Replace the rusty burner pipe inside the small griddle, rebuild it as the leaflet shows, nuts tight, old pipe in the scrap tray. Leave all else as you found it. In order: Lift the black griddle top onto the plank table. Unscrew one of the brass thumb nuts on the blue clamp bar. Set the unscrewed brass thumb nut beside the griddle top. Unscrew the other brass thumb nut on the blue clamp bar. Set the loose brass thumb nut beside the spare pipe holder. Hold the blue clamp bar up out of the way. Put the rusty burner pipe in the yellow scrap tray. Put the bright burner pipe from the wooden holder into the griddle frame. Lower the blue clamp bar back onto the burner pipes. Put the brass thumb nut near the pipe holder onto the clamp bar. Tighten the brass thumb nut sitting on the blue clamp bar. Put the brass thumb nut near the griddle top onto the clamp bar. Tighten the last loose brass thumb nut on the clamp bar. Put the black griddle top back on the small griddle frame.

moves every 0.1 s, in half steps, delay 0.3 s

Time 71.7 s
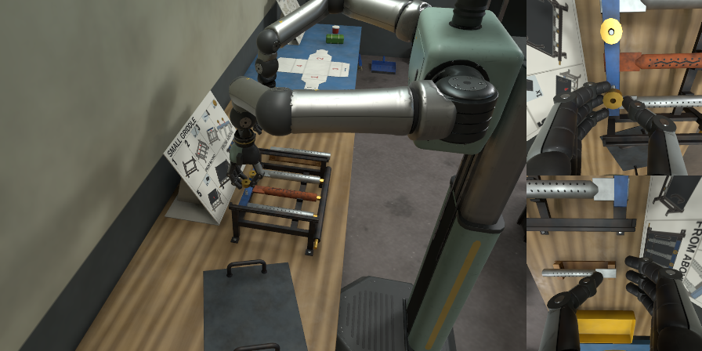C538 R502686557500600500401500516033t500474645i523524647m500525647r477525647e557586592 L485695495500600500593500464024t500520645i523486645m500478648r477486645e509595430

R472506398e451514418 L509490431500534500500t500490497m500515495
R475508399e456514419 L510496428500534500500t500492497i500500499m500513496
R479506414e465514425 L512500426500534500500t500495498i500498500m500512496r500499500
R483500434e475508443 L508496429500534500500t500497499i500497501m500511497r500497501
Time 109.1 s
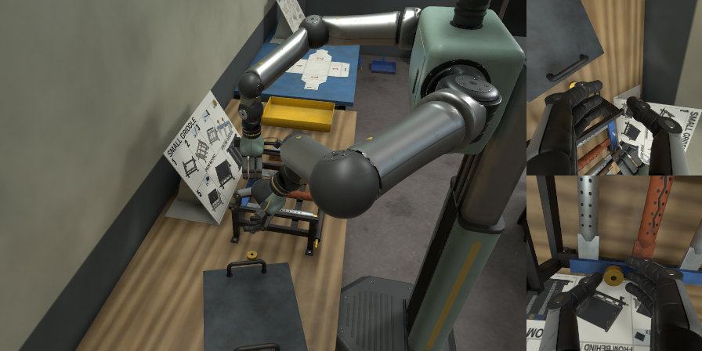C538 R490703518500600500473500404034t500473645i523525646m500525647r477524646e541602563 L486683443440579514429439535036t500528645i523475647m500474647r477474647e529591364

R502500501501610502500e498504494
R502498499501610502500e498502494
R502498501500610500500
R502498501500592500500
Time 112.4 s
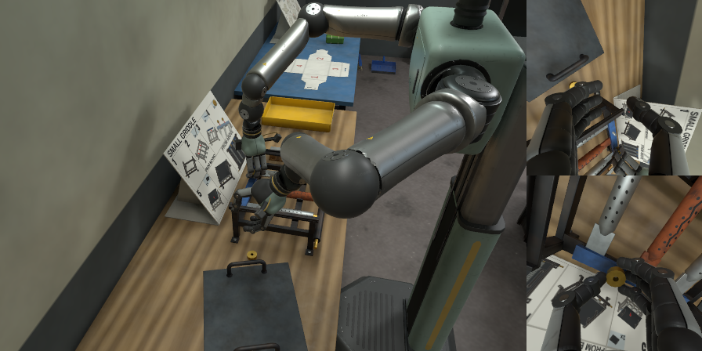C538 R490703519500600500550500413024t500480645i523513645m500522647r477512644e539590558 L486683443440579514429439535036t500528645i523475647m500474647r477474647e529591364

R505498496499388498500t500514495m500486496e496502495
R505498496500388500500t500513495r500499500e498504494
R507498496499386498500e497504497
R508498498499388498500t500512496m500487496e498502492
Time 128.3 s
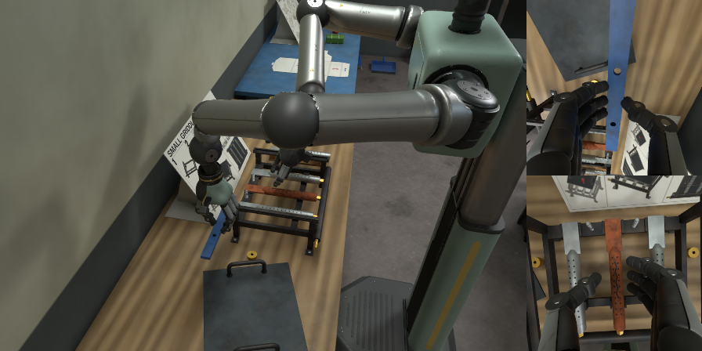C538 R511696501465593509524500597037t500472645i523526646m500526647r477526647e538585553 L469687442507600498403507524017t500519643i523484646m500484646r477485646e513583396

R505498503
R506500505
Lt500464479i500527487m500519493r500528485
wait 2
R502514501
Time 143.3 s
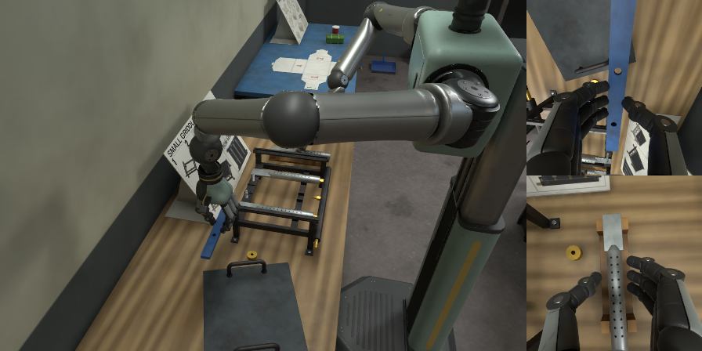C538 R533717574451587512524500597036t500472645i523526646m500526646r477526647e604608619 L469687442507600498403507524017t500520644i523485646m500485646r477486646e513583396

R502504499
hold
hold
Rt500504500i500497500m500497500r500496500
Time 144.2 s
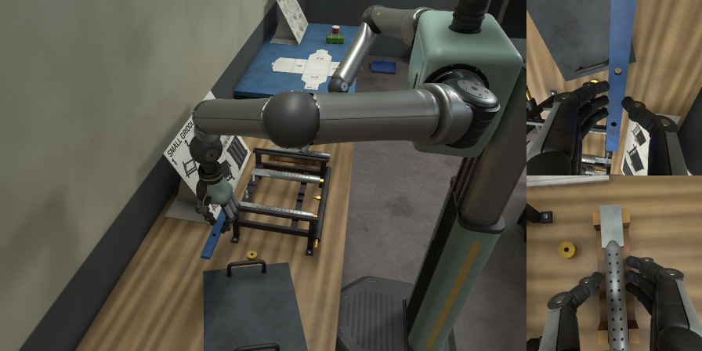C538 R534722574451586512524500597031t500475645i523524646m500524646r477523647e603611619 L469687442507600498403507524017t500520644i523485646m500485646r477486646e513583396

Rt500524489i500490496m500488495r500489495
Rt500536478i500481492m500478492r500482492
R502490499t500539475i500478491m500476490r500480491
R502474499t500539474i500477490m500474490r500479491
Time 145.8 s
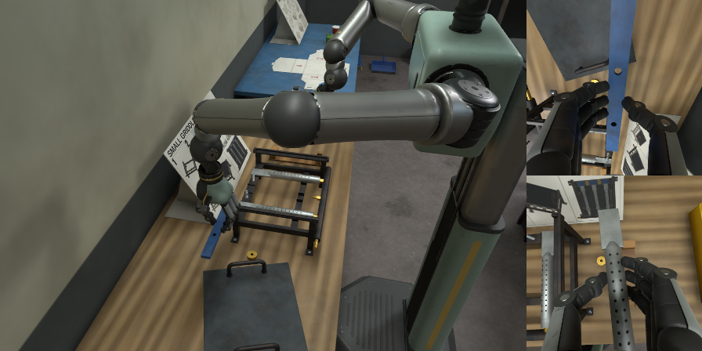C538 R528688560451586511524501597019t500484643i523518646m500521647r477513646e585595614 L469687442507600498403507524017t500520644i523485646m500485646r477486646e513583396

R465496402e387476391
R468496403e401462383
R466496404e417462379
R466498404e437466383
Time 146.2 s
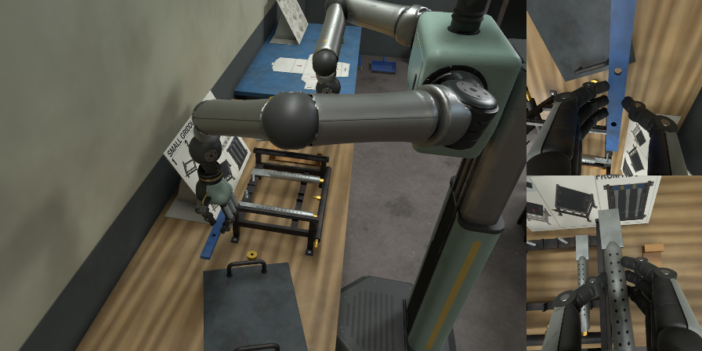C538 R519687539451587512524500597019t500484643i523518646m500521647r477513646e558592593 L469687442507600498403507524017t500520644i523485646m500485646r477486646e513583396

R466498404500500500500e450472387
R467502408e461494397
R473522422
R485552450t500536477m500471487r500483492
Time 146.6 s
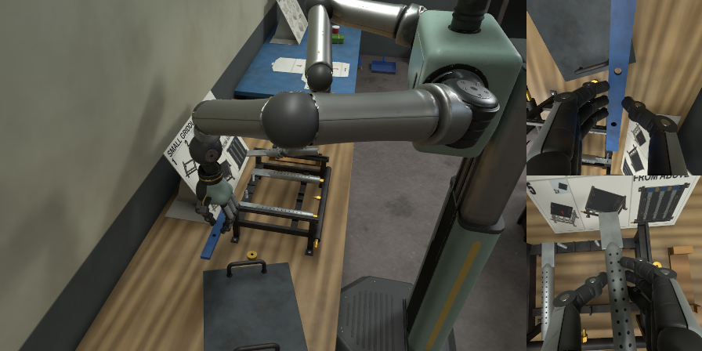C538 R511687517451587512524500597019t500484643i523517645m500521647r477512645e542584566 L469687442507600498403507524017t500520644i523485646m500485646r477486646e513583396

R493564477
R501556496e498556499
R505536503
R505514503
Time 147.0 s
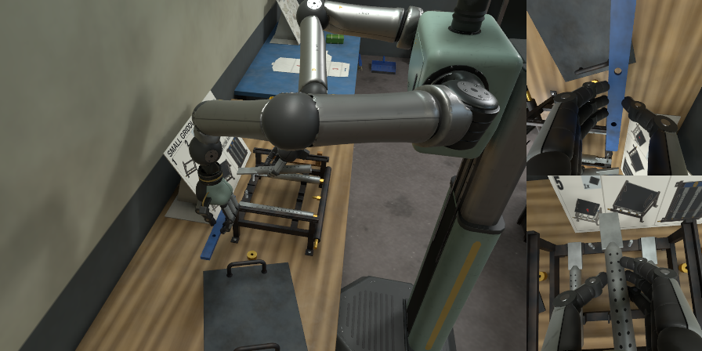C538 R505693503452587512524500597019t500484643i523517645m500521647r477511645e538589554 L469687442507600498403507524017t500520644i523485646m500485646r477486646e513583396

hold
hold
hold
hold
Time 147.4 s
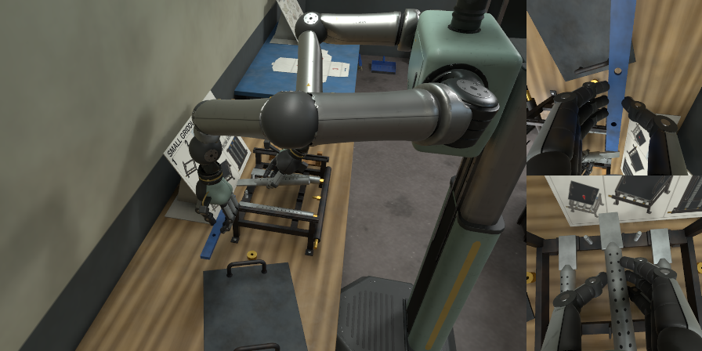C538 R505702503451587512524500597019t500484643i523517645m500521647r477511645e538597554 L469687442507600498403507524017t500520644i523485646m500485646r477486646e513582396

hold
R504496505
R506498507
hold
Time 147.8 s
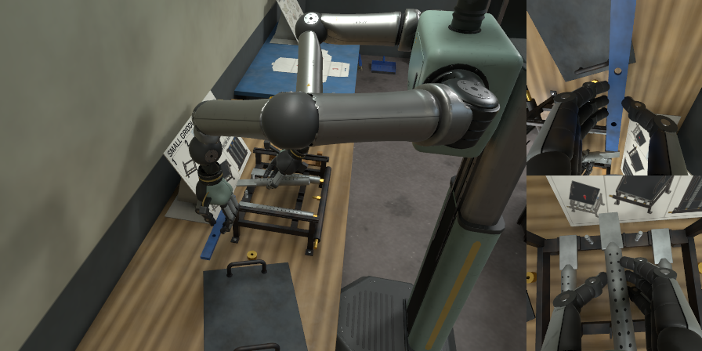C538 R505702502451587512524500597019t500484643i523517645m500521647r477511645e538597554 L469687442507600498403507524017t500520644i523485646m500485646r477486646e513582396

hold
R504506499502504506500t500536478m500470486r500484492
R503514497502506514500
R505522494504508520500
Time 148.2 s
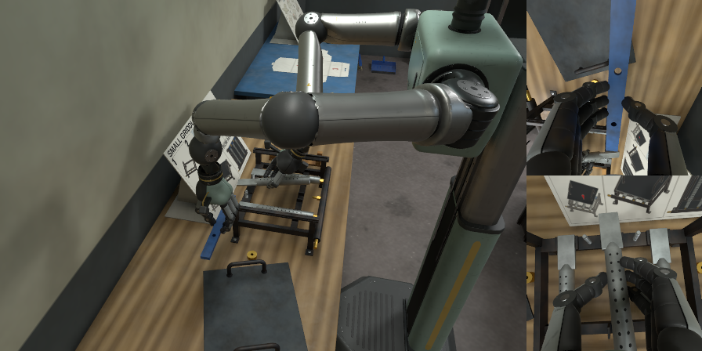C538 R505703503451587512524500597019t500484643i523517645m500521647r477511645e538597554 L469687442507600498403507524017t500520644i523485646m500485646r477486646e513582396

R507522494504508520500
R507520496502506514500
R506518498500502508500
R505518503
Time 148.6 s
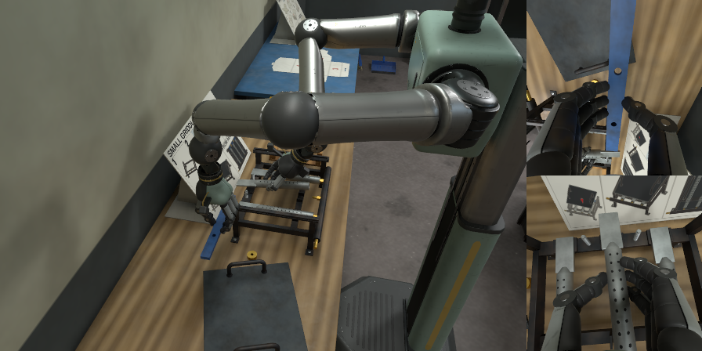C538 R505706503444582516528501596019t500484643i523517645m500521647r477511645e537602549 L469687442507600498403507524017t500520644i523485646m500485646r477486646e513582396

R503516503
R504510501
hold
hold
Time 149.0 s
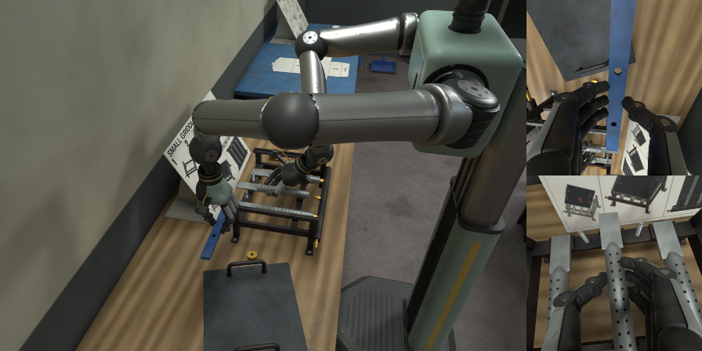C538 R505711502439577518530502595019t500484643i523517645m500521647r477511645e537608544 L469687442507600498403507524017t500520644i523485646m500485646r477486646e513582396

hold
R506498500
R510498499
R514498498
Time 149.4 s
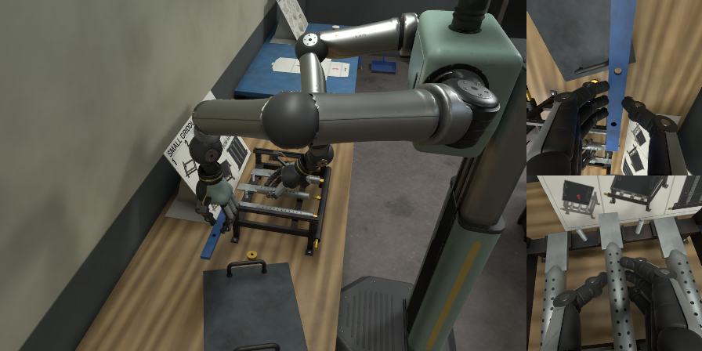C538 R505712502439577518530501595019t500484643i523517645m500521647r477511645e537608544 L469687442507600498403507524017t500520644i523485646m500485646r477486646e513582396

R514498498
R514498498
R516498497m500470485
R516498497
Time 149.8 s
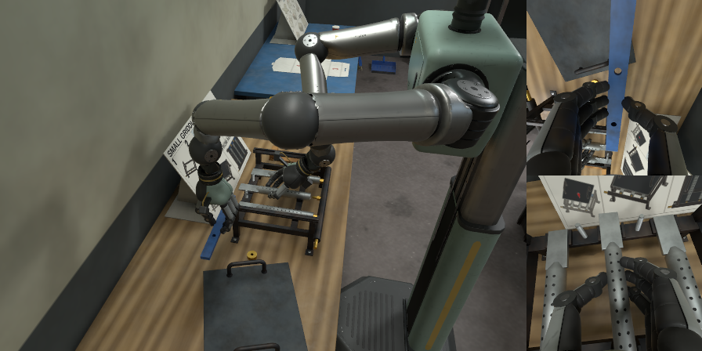C538 R507712502439577518530502595019t500484643i523517645m500521647r477511645e537608543 L469687442507600498403507524017t500520644i523485646m500485646r477486646e513583396

R514498498
R514498498
R516498497
R516498497
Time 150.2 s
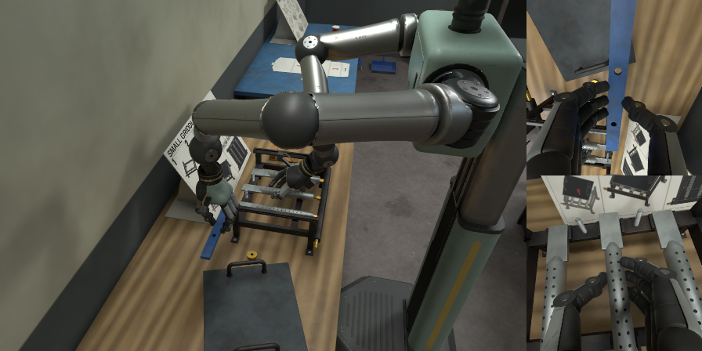C538 R509712501439577518530502595019t500484643i523517645m500521647r477511645e537609542 L469687442507600498403507524017t500520644i523485646m500485646r477486646e513582396

R514498498
R514498498
R516498497e499494488
R504496501500500500500e501500504
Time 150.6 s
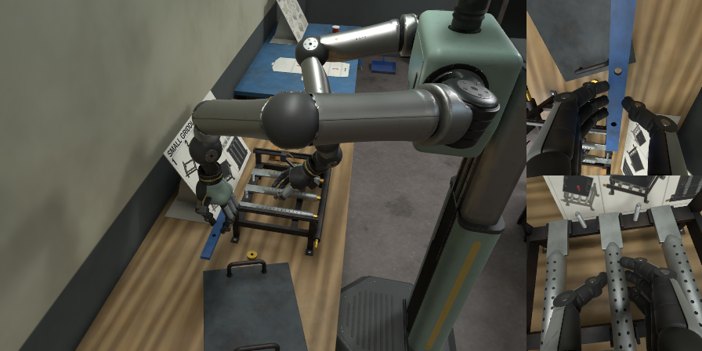C538 R512712500439577518530502595019t500484643i523517645m500521647r477511645e537610541 L469687442507600498403507524017t500520644i523485646m500485646r477486646e513582396

Re501504512
hold
Rt500535479m500469484r500485493
hold
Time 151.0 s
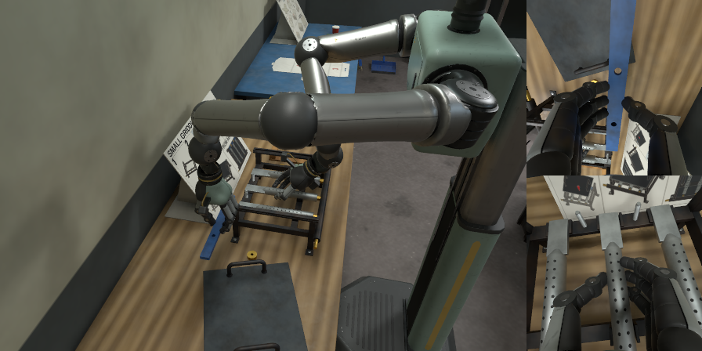C538 R512712500439577518531502595019t500484643i523517645m500521647r477511645e537611540 L469687442507600498403507524017t500520644i523485646m500485646r477486646e513582396

hold
R504498501t500534480i500478490m500472487
R504500501t500517492i500489496m500485494r500493497
Rt500499500i500500501m500499500r500500501
Ri500501500m500501500r500501500
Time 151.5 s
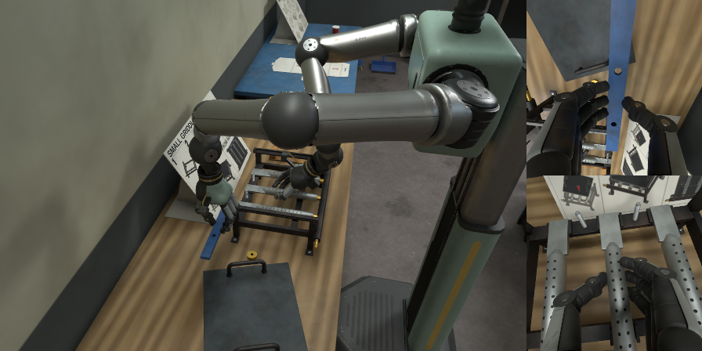C538 R512712501439577518531502595019t500484643i523517645m500521646r477511645e537611540 L469687442507600498403507524017t500520644i523485646m500485646r477486646e513582396

hold
Rt500500499i500501500r500501499
Rt500499500i500501500m500501500
Rt500495500i500505500m500505500r500506500
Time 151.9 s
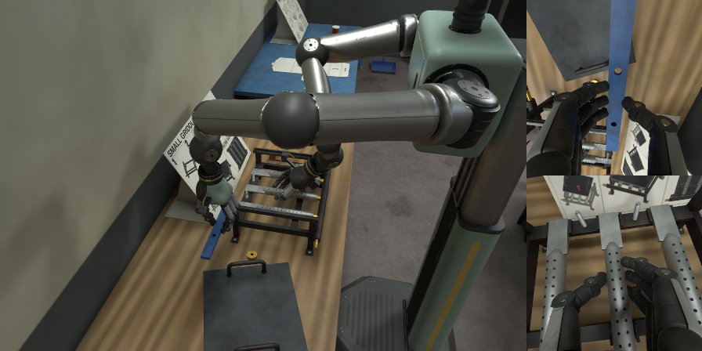C538 R512712500439577518530502595024t500481644i523519646m500523647r477513646e537611540 L469687442507600498403507524017t500520644i523485646m500485646r477486646e513583396

Rt500492501i500507500m500505500r500512501
Rm500503500r500512501
Rt500496501i500502501m500500499r500507501
R502484499m500498500e497484497
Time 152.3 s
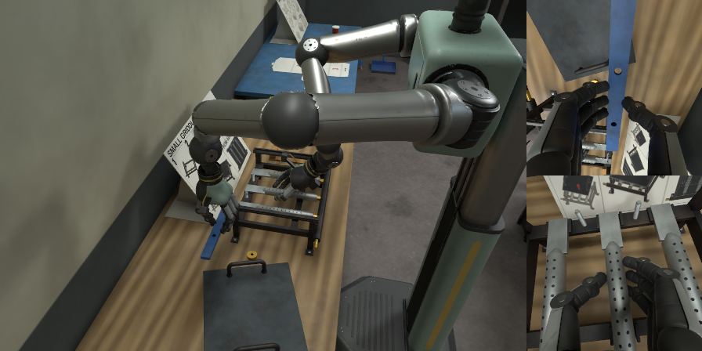C538 R512713500439577518530502595031t500478644i523523646m500526647r477519646e538611541 L469687442507600498403507524017t500520644i523485646m500485646r477486646e513583396

R502462499m500498500e490452488
R502436499e492418473
R502416499r500499500e492390465
R502416508498506499500e501390481
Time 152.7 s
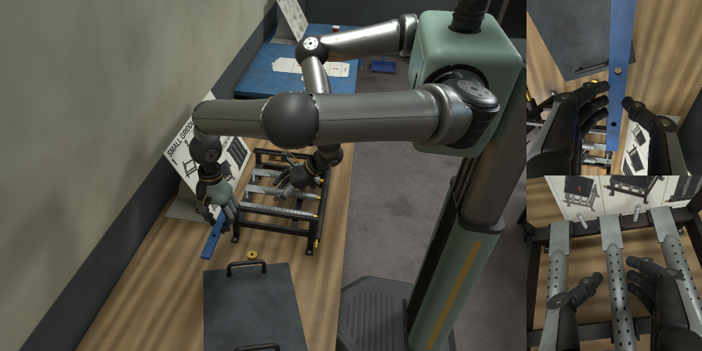C538 R512709500439577518530502595034t500474645i523525647m500526647r477526647e537606539 L469687442507600498403507524017t500520644i523485646m500485646r477486646e513582396

R504430522495512497500e506408500
R503452532492520494500e508432521
R502474537489528491500
R502488537487530491500
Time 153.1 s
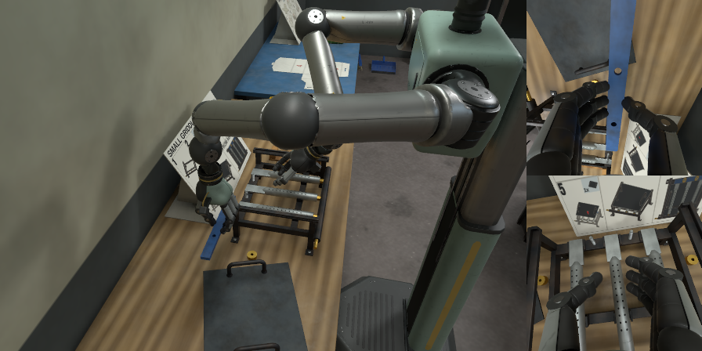C538 R512694501440578518533503594034t500473645i523525647m500525647r477525647e536589534 L469687442507600498403507524017t500520644i523485646m500485646r477486646e513583396

R504496541485530492500
R505498544485532492500 L506494515
R505498544485532492500 L511494538
R505500546485532492500 L517496564
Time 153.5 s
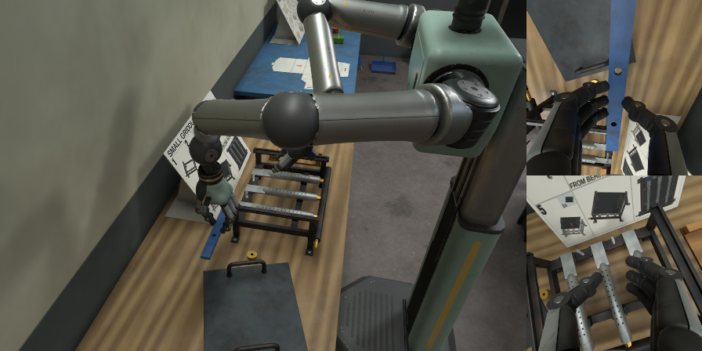C538 R512689510450584523554509584034t500473645i523525647m500525647r477525647e538579544 L469687442507600498403507524017t500520644i523485646m500485646r477486646e513583396

R506500548487532491500 L519498580
R505500546487532491500 L523498591
R505500544485532492500 L524498595
R505500544485530492500 L524496595
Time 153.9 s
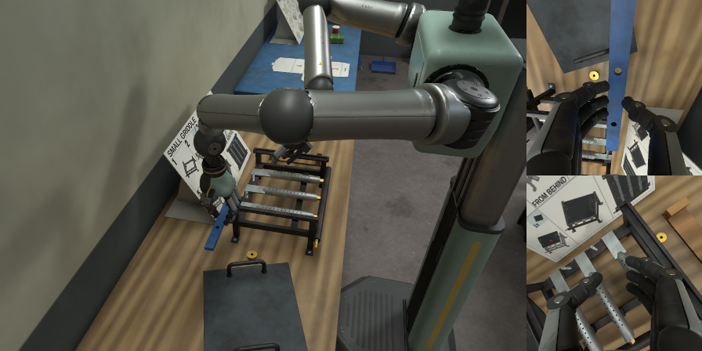C538 R513689518460588524571513569034t500473645i523525647m500525647r477525647e540578555 L471687452507600498403507524017t500520644i523485646m500485646r477486646e511583401

R505498546485530492500 L524496595
R505500546487532491500 L524496597e499504588
R505500544487532491500 L524496597
R505500544485530492500 L522496596
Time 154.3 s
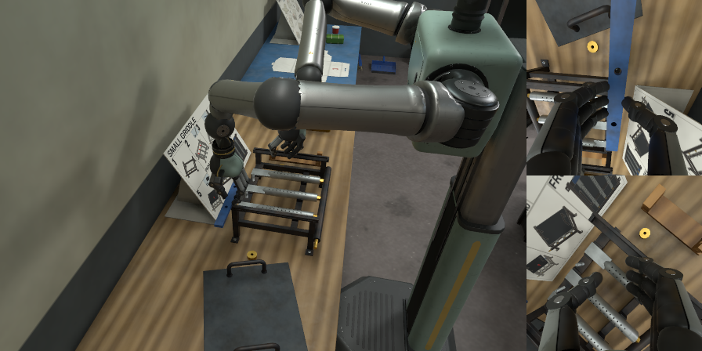C538 R514690530473594522587515546034t500473645i523525647m500525647r477525647e545579571 L477688475507600498403507524017t500520644i523485646m500485646r477486646e509586419

R505500546485530492500 L523498593
R505500544485532492500 L521512586
R505500544487532491500 L516530570501500502500t500462476i500526487r500525487
R504500543487530491500 L510538547
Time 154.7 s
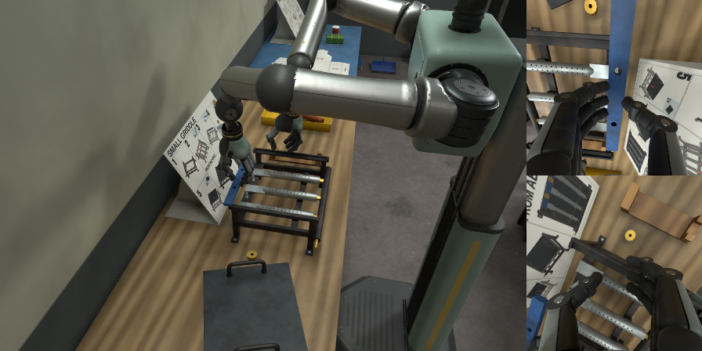C538 R515690540483597517597513523034t500473645i523525647m500525647r477525647e552580583 L481688496507600498403507524017t500520644i523485646m500485646r477486646e510587438

R502500541485530492500 L504534528
R503504539485532492500 L503522512
R504508534487532491500
R505524530490526493500
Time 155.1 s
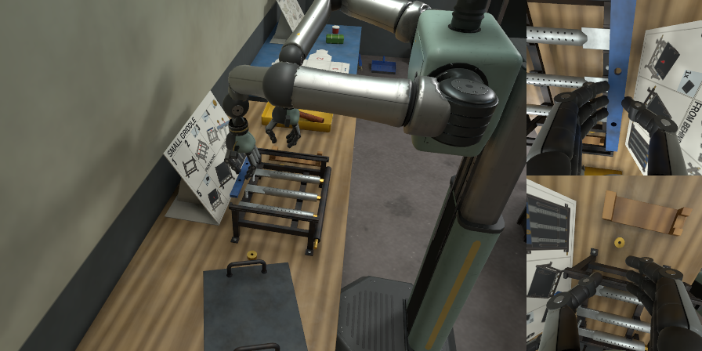C538 R515691548492599510600508501034t500473645i523525647m500525647r477525647e557582591 L483695508506600498403507524017t500520644i523485646m500485646r477485646e513592449

R504546528492518494500
R504568522495510497500
R503582510 L501496498
R502576499
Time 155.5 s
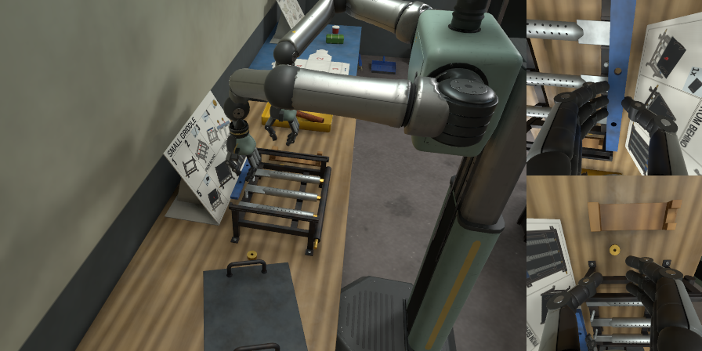C538 R516697557500600500598500478034t500473645i523525647m500525647r477525647e564588599 L483697509506600498403506524017t500520644i523485646m500485646r477485646e513595451

R501558496
R503532495
R503510497
hold
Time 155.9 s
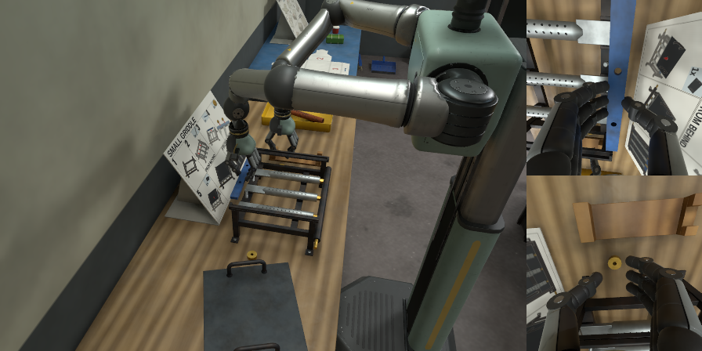C538 R516713558500600499597500477034t500473645i523525647m500525647r477525647e562598598 L483697509506600498403506524017t500520644i523485646m500485646r477485646e513595451

hold
hold
hold
hold
R500498494 L503496495
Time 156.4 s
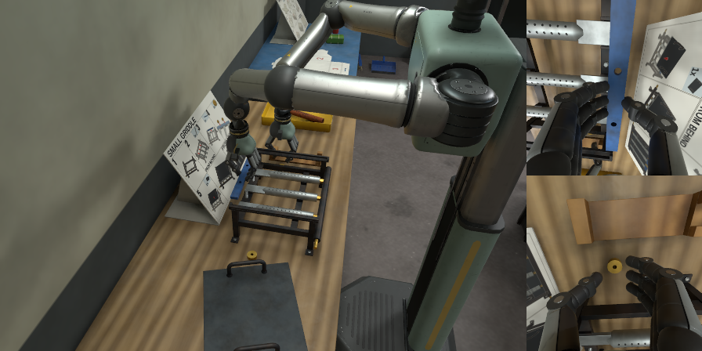C538 R516715558500600499597500477034t500473645i523525647m500525647r477525647e562599597 L483697509506600498403506524017t500520644i523485646m500485646r477485646e513595451

hold
L503496495
hold
R503496497
hold
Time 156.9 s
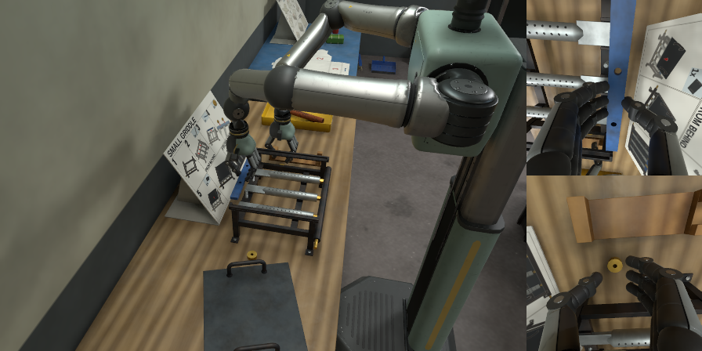C538 R516715558500600500597500477034t500473645i523525647m500525647r477525647e562599597 L483697509506600498403506524017t500520644i523485646m500485646r477485646e513595451

R501510496 L511502495
R500528494 L524510491
R502536493 L526514490
R503534495502500499500 L521514492
R501530498 L512510497
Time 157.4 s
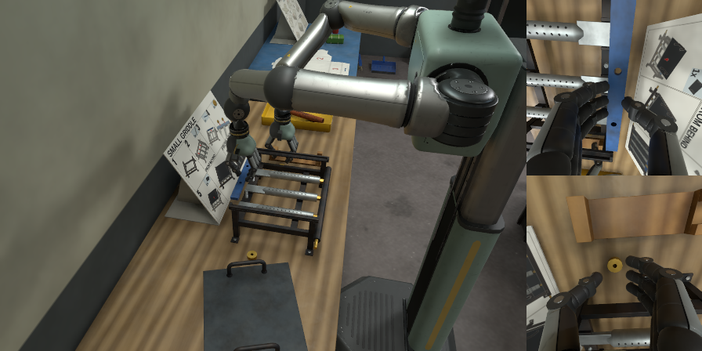C538 R516717557500600499597500477034t500473645i523525647m500525647r477525647e561601596 L485698508506600498403506524017t500520644i523485646m500485646r477485646e513596449

R501528498 L506506498
R502516499 L503502497
L503500495
R501498498 L505498494
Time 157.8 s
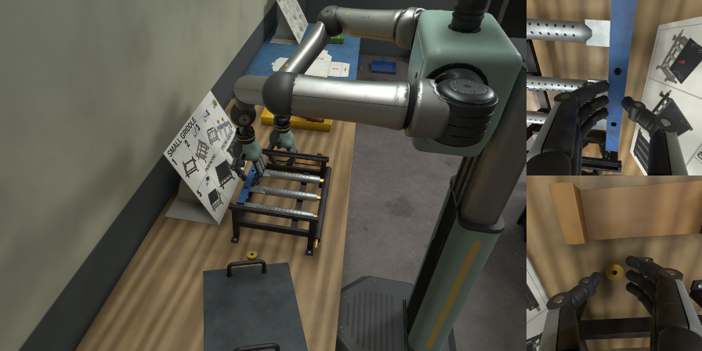C538 R516724557500600500597500477034t500473645i523525647m500525647r477525647e559605594 L488702508506600498403506524017t500520644i523485646m500485646r477485646e512597448

hold
L504498499
hold
L502498499
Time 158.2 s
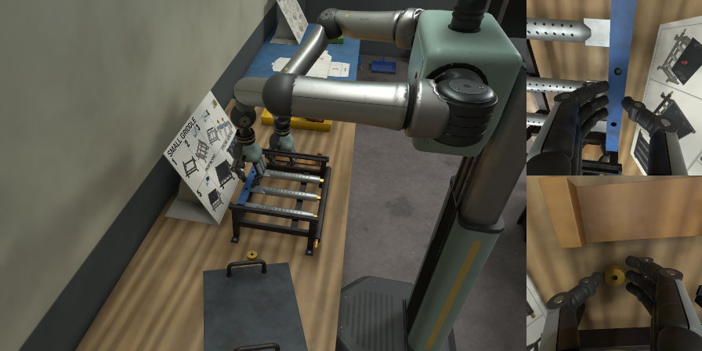C538 R516726557500600500597500477034t500473645i523525647m500525647r477525647e559606594 L488703507506600498403506524017t500520644i523485646m500485646r477485646e512598448

L499496498
hold
L503496495
hold
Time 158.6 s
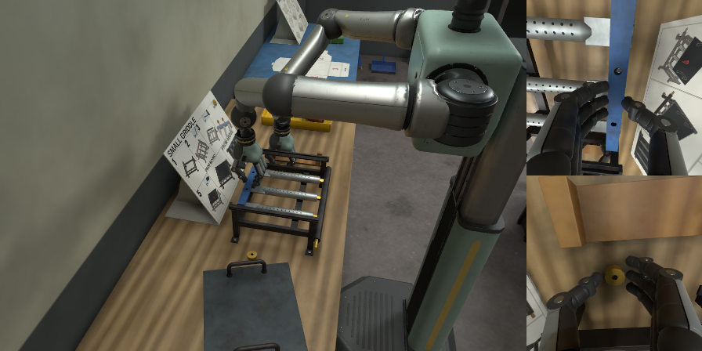C538 R516726557500600500597500477034t500473645i523525647m500525647r477525647e559606594 L488703508506600498403506524017t500520644i523485646m500485646r477485646e513598448

hold
hold
L502498499
L502502499
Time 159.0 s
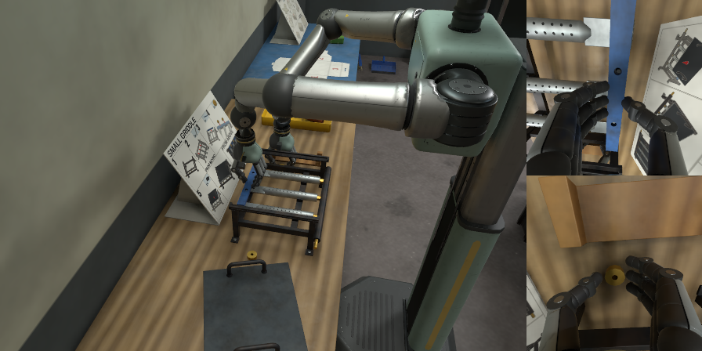C538 R516726557500600500597500477034t500473645i523525647m500525647r477525647e559606594 L488703507506600498403506524017t500520644i523485646m500485646r477485646e512598448

L503504497
L503504495
L501504496
L501506498
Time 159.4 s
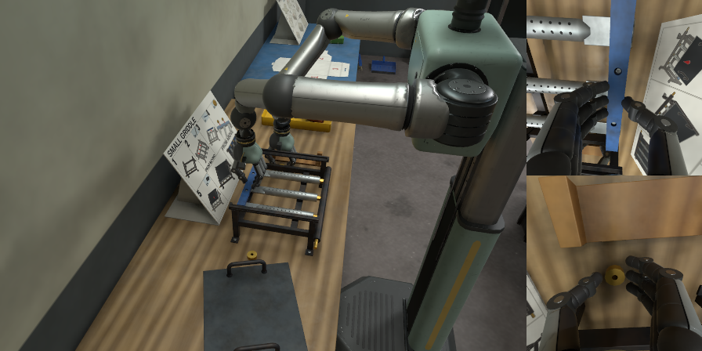C538 R516726557500600500597500477034t500473645i523525647m500525647r477525647e559606594 L488704508506600498403506524017t500520644i523485646m500485646r477485646e513599449

L504506499
L503506497
L501504498
L501504498
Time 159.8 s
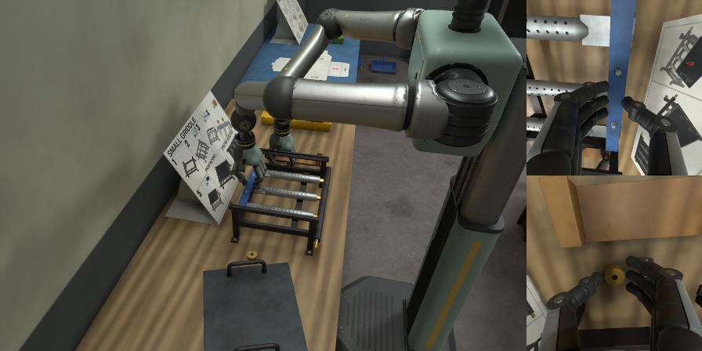C538 R516726557500600500597500477034t500473645i523525647m500525647r477525647e559606594 L488706507506600498403506524017t500520644i523485646m500485646r477485646e513600449

L503504497
L503504497
L501504498
L501496498
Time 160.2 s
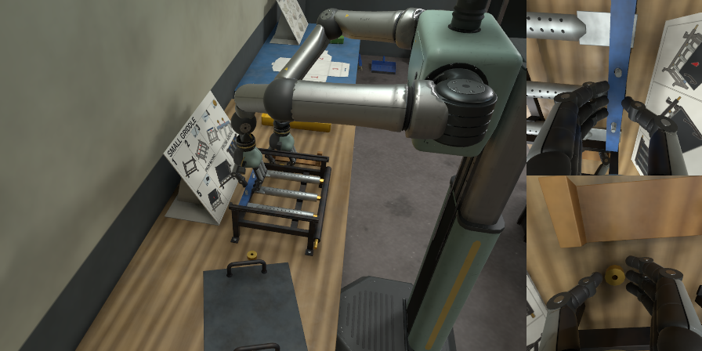C538 R516726557500600500597500477034t500473645i523525647m500525647r477525647e559606594 L488708507506600498403506524017t500520644i523485646m500485646r477485646e513601449

hold
hold
hold
hold
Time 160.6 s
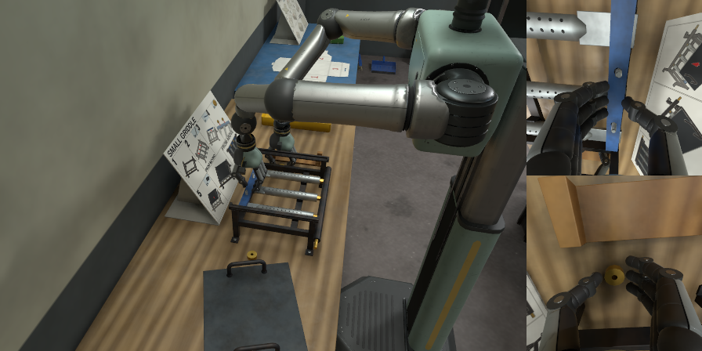C538 R516726557500600500597500477034t500473645i523525647m500525647r477525647e559606594 L488708507506600498403507524017t500520644i523485646m500485646r477485646e513602450

hold
Rt500501500i500498500m500498500r500498500 L501498498t500470485i500520491m500513496r500519492
Rt500505500i500494500m500495500r500494500 Lt500489496i500507498m500505499r500507498
Rm500495500 Lt500501500i500499500m500499500r500499500
Rt500505500i500494500m500495500r500495500
Rt500501500i500499500m500499500r500499500 Lm500499500
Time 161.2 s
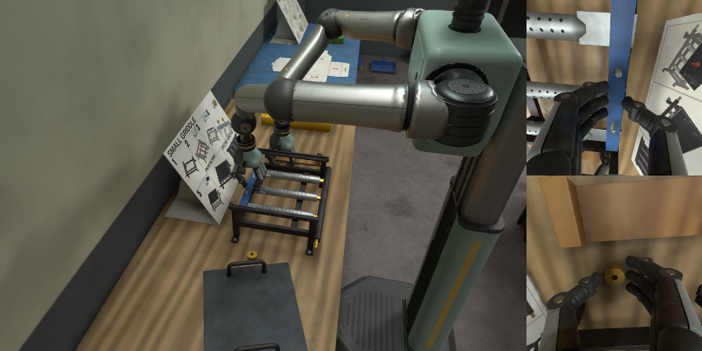C538 R516726557500600500597500477031t500475645i523523647m500523647r477523647e559606594 L488708507506600498403506524018t500520644i523484646m500484646r477485646e513602449

Rt500516494i500492497m500491497r500492497 Lt500500499i500499500m500499500r500500499
Rt500530485i500485493m500482493r500484493 Lt500502500i500497500m500497500r500498500
Rt500535480i500482492m500478491r500482492 Lt500505500i500493500m500492500r500492500
Rt500526485i500489495m500474490r500489495 Lt500506500m500491500r500492500
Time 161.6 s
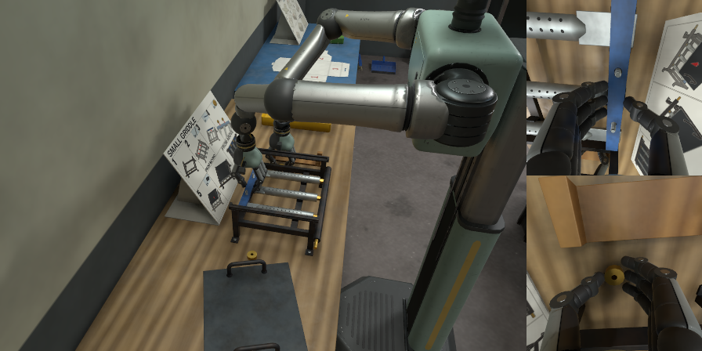C538 R516726557500600500597500477027t500477645i523519647m500522647r477519647e559606594 L488708508506600498403506524022t500522644i523483647m500483646r477483646e513601449

Rt500518491i500495499m500469489r500496499 Lt500504501m500494501
R501494498t500509497i500501502m500471491r500501502 L503494497t500501501m500498501
R501480498t500505499i500504503m500473492r500504503 L503476497i500499500
R502464499t500503500i500505503m500476493r500505503 L501452496t500499500
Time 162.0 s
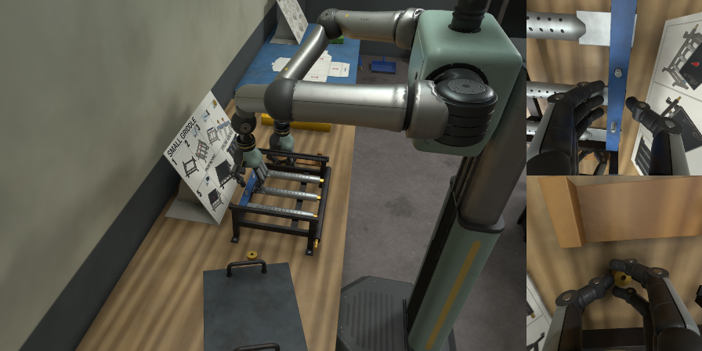C538 R516726557500600500597500477022t500492639i523501639m500531649r477501639e559606594 L488708508506600498403506524035t500528644i523476647m500475646r477476646e513602449

R502446499t500500501i500506503m500479495r500506503 L501426489
R501430498t500499501i500506503m500482496r500506503 L502414479501500502500
R501414498t500499500i500506502m500485496r500506502 L502428451504502513500
R501404498t500499500i500505502m500488497r500505502 L502450422505506526500
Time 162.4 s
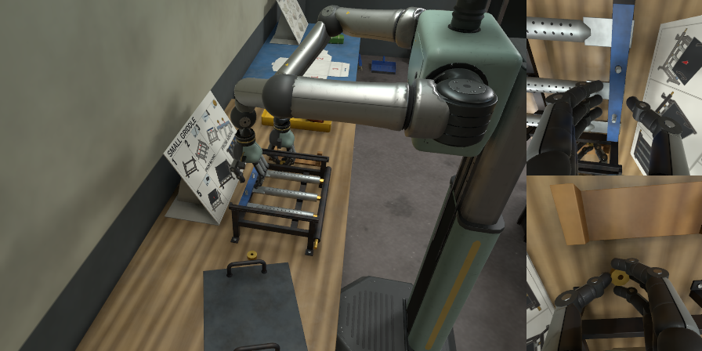C538 R516721557500600500597500477023t500487642i523505643m500528648r477505643e560604595 L488701507506600498403506524035t500527645i523475647m500475647r477475646e512598448

R501404496i500505501m500491497r500504501e512444511 L502470401505508532500r500500501
R501412498m500491498e508448506 L502484393506508534500e499474384
R502428499t500506498i500501500m500490497 L501492389506508534500e507482381
R502450499t500510497i500498499m500489497r500498499 L500492392506508534500e516486383
